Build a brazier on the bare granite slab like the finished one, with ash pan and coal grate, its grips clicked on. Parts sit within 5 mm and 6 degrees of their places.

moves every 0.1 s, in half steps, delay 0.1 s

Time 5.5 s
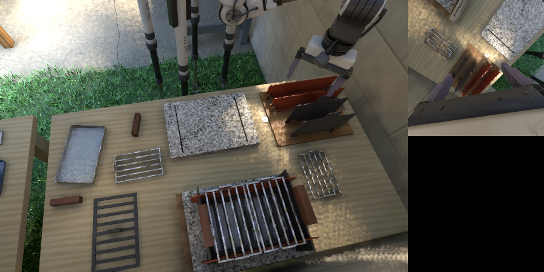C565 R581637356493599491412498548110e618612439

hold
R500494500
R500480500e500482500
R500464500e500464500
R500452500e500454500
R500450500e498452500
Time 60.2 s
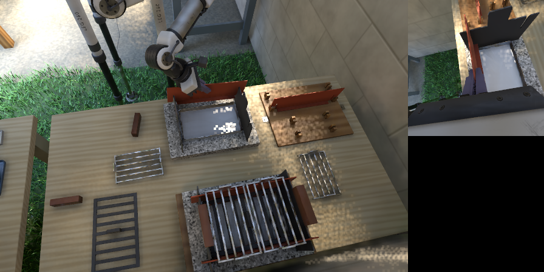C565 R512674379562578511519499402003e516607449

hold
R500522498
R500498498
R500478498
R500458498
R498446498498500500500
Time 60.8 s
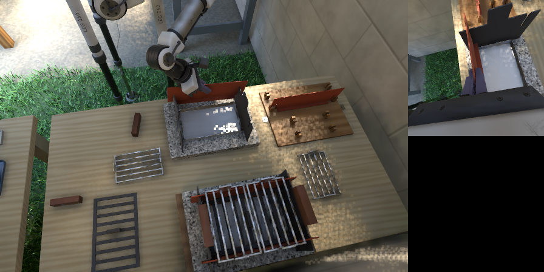C565 R512674379560579512519501402003e515606451

R498444500
R498446498
R500454502
R502468500
R500480500
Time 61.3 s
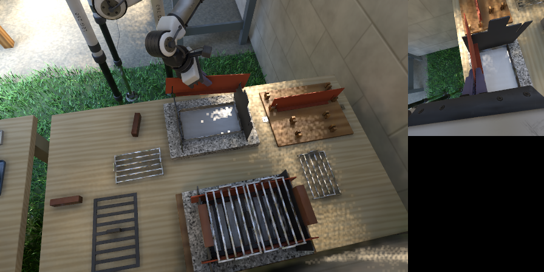C565 R512663379557581512519502402003e513601453

hold
hold
R496482494498500490500
R492474488498498486500
R491476484497498482500
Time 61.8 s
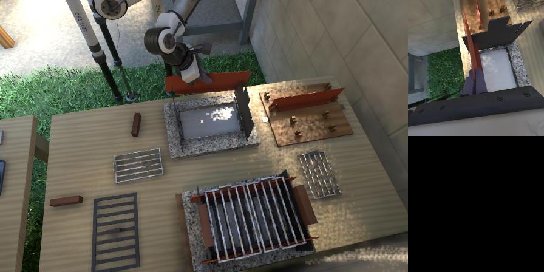C565 R512660378558580513519502402003e513599453

R491486484497500482500
R494492490
R498494496498500490500
hold
R500492500496500490500
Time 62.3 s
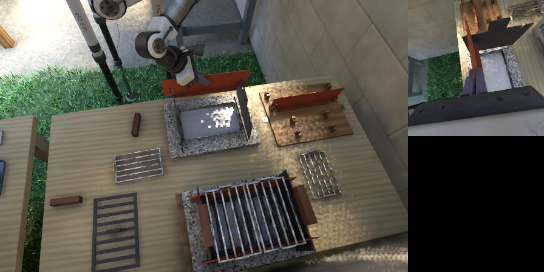C565 R511658375564576513520500402003e512597447

hold
hold
R498492500498500492500
hold
R500494500
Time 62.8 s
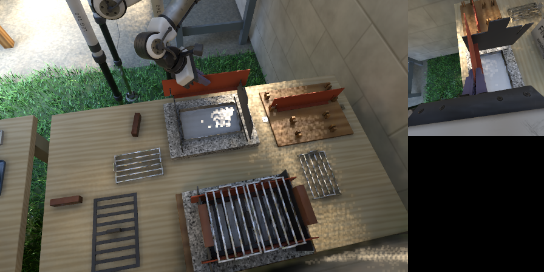C565 R511658375566575512520499402003e512597447

R500498502
R500502502
R500504500
R498504500
R498504500
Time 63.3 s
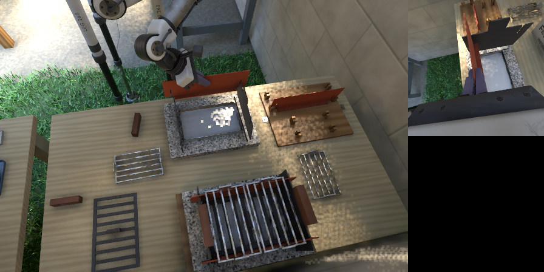C565 R511660375566574512519499402003e513597446

R500502500
R500502500
R500502500
R498502500
R498502500
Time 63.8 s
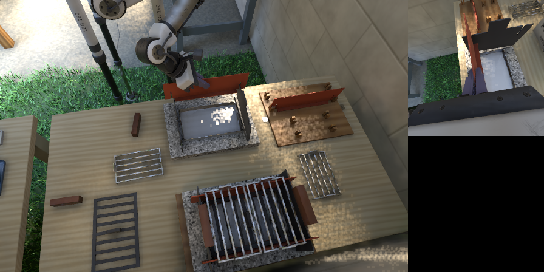C565 R511663375566574512519499402003e513599446

R500504500
R502506500
R502506500
R498494500498500494500
hold
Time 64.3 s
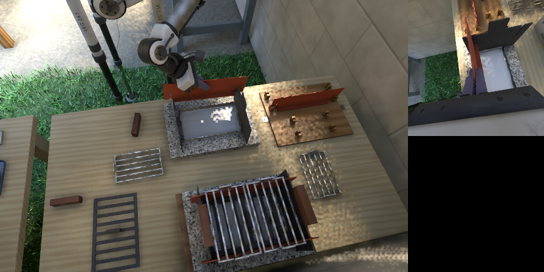C565 R510665375563577511519498402003e514600446

hold
hold
hold
hold
R500484500
R502478502
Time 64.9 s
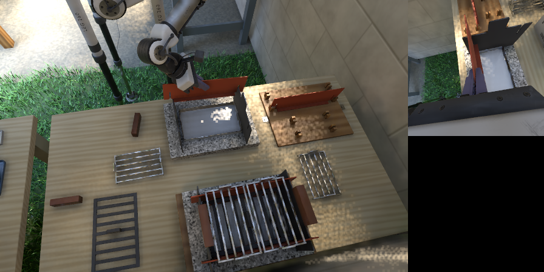C565 R510665375563577511519498402003e514600446

R510478506498500492500
R514484512
R515488515
R515490515
R516490513498498492500
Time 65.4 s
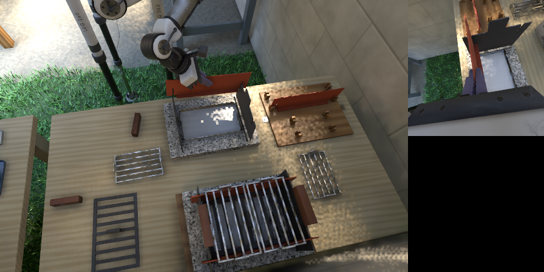C565 R513662377564576511519499402003e513599450

R514490512
R508492508
R502492504498500494500
hold
hold
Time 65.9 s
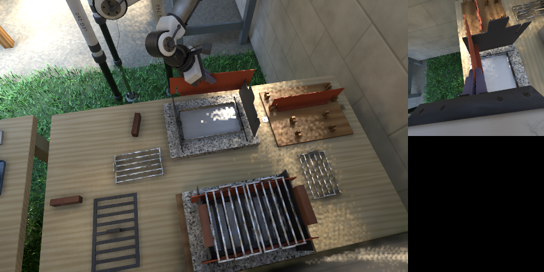C565 R516662380564576512520499402003e512599454

hold
hold
R500490500
hold
hold
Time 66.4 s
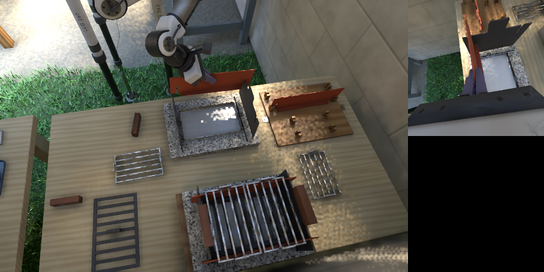C565 R516662379564576512520499402003e512599454

hold
R498494500
R496498500500502494500
R494502498
R496504498
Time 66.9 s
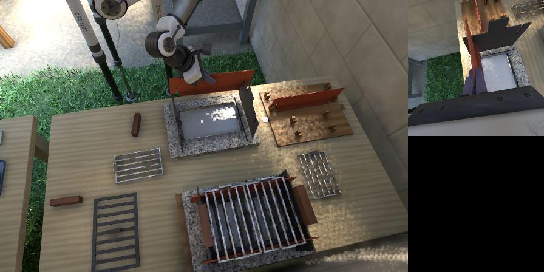C565 R515662379564576512519500402003e512599454

R498504500
R500502500
R500502500
R498504500
R498506500
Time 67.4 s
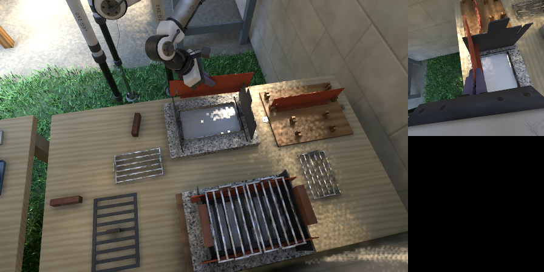C565 R515665379565575512519499402003e513600453

R498510500
R500512500
R500510500
R500512498
R500514498
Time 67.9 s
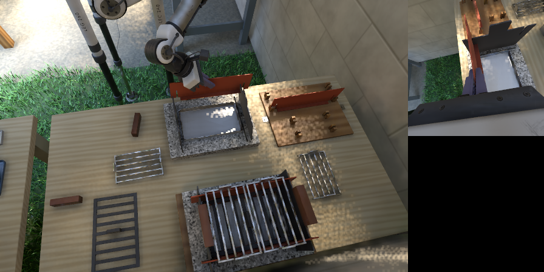C565 R515668379566574511518498402003e513601452

R498514498
R498514500
R500516500
R500518498
R500518500
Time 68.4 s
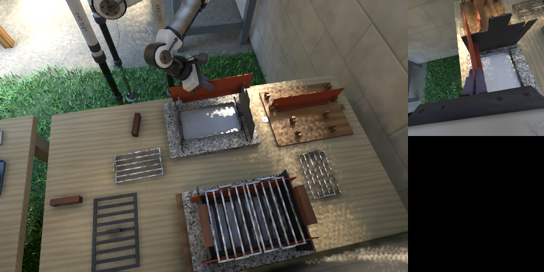C565 R515670379568572512518499402003e514602450

R500498500498500494500
hold
hold
hold
hold
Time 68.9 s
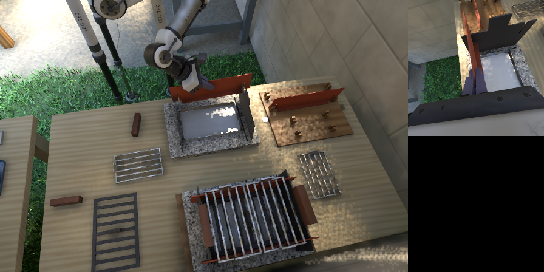C565 R515670379568572511518498402003e514602450

hold
R502484500
R502468500
R500460500
R500460500
R500462498
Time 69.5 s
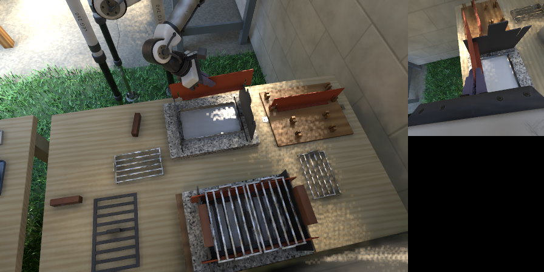C565 R515665379569571511518498402003e513599451

R500466498
R500478500
hold
hold
hold
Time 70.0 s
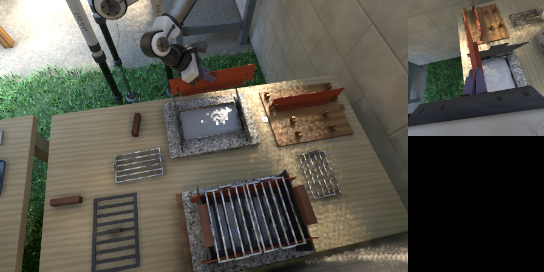C565 R516659379570571511518497402003e511596452

R498496500500500502500
hold
R500498500
R500486500502500500500
R500462500e500502508
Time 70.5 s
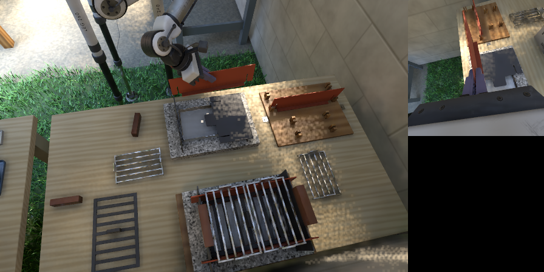C565 R516659379569572511518498402003e511597453

R518446505500500500500e495500524
R548450510
R577468517500498502500
R593498521
R601520524500500502500
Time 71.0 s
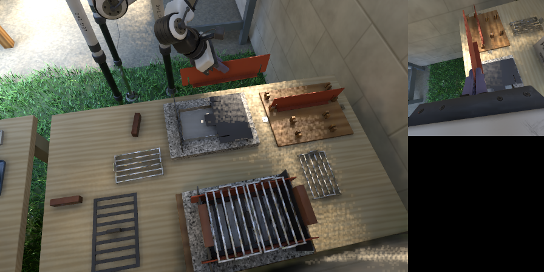C565 R528650382567573512519499402003e510596460

R603528524500500502500e503542538
R603528524500500504500e505546530
R603528524e505542520
R605528524502500502500e504528514
R603528524502500502500
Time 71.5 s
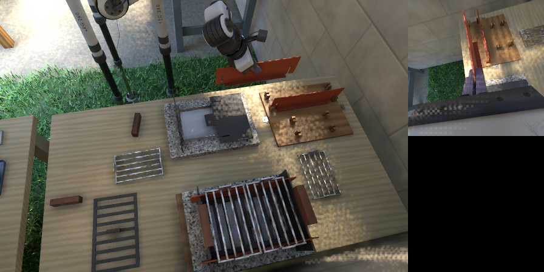C565 R556658388564576512519499402003e510607470

R601528524500500502500
R601528524500500502500
R603528522500500502500
R603526520500500502500
R601528522500500502500
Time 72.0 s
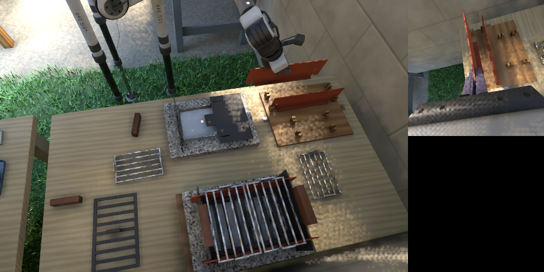C565 R584666394561578512519501402003e512614470

R595532521500500502500
R581540519500500502500
R556550510
R532554505
R512550500
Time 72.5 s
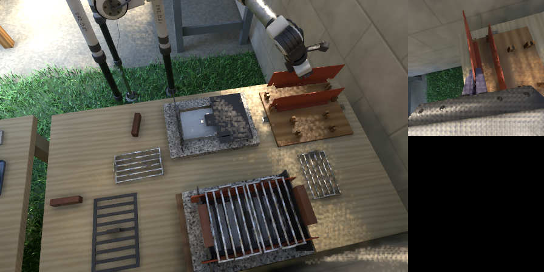C565 R606678399559580512519501402003e516623463

R502534498
R498514498
hold
R498496498500500500500
hold
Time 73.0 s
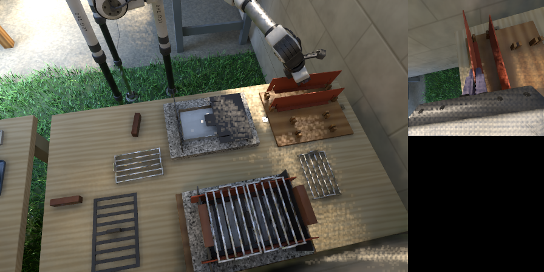C565 R607685399559580512519501402003e516627462

hold
hold
hold
R498496500
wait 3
R502500500500500498500
R506502500500500496500
R504504500
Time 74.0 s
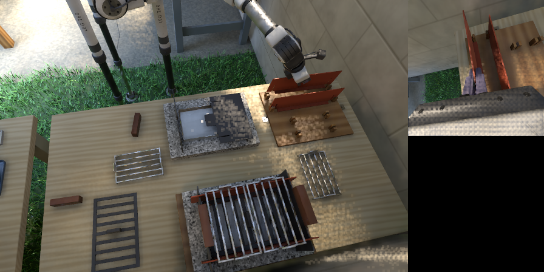C565 R607685399560579512519501402003e516627462

R502504500
R500506500
R498506500
R498506500
R498506500
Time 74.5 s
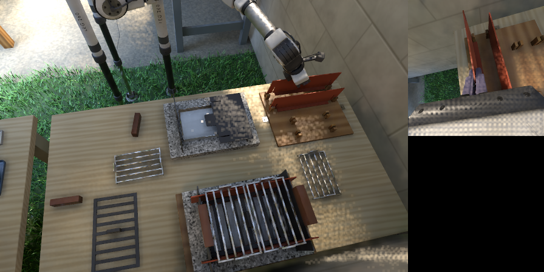C565 R608688399560579512519500402003e516629461

R498508500
R498508500
R498506500
R500506500
R500506500
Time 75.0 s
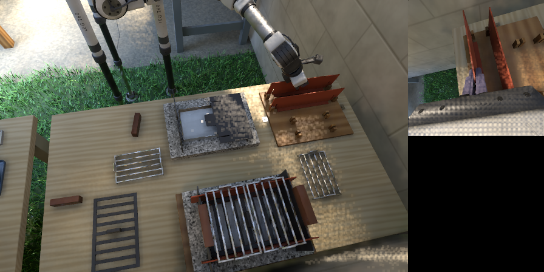C565 R608691399560579512519501402003e517630461

R498506500
R498506500
R498506500
R498506500
R500508500
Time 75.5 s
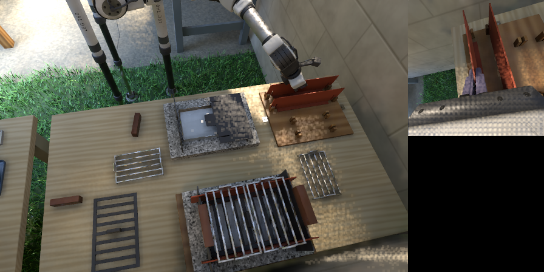C565 R608693399561578512519501402003e517632461

R500508502
hold
hold
R498498500500500502500
hold
hold
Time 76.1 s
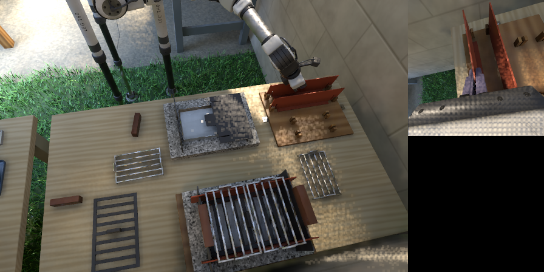C565 R608693399562578512519500402003e516632462

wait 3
R500500500500500504527
hold
hold
R498502500
hold
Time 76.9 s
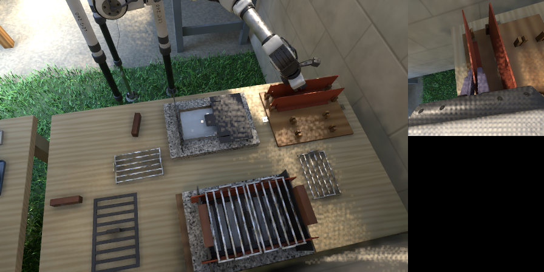C565 R608693399561578512519500402015e517632461

hold
R500492500
R502468500
R500442500
R492418496500500502500
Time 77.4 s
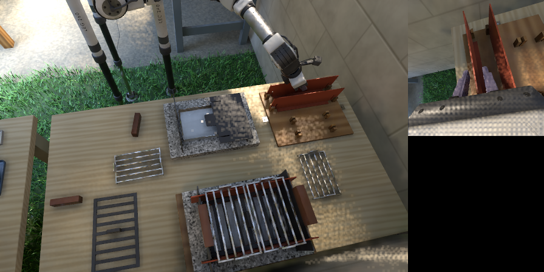C565 R608691399561579512519500402030e517631461

R476414489500500506500
R447428476498500512500
R419448465497500516500
R403464461497500518500
R397476458495500520500
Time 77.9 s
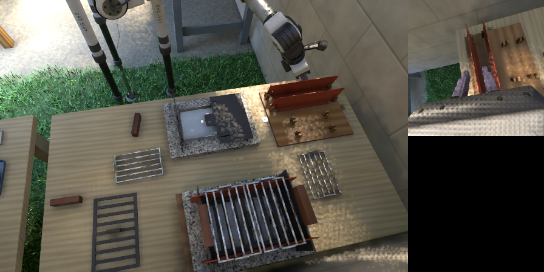C565 R597671394555583511519500402030e515620463

R397478456495500522500
R397478456497500522500
R396480454497500522500
R396478454495500522500
R395478456495500522500
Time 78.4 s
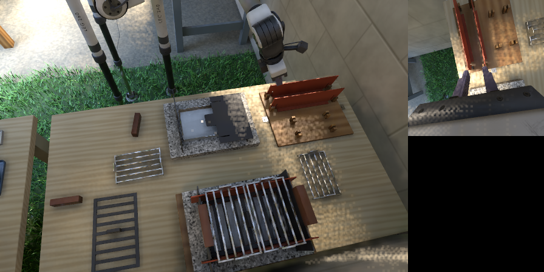C565 R569665383539592508518500402030e515615462

R395478456497500520500
R396478454497500520500
R396476454495500522500
R395476456495498522500
R397478456497500522500e503484468
